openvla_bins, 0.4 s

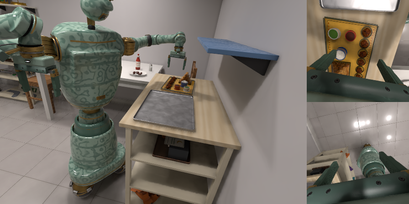R -394 -41 553, -9 89 44, -98 -15 11, 110. L 178 -275 1231, -8 89 44, -92 -23 31, 110. Base. Camera 460, 8 -89 -44

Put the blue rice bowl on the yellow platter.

128 128 128 128 128 128 255 108 117 114 128 128 128 255 128 128 128
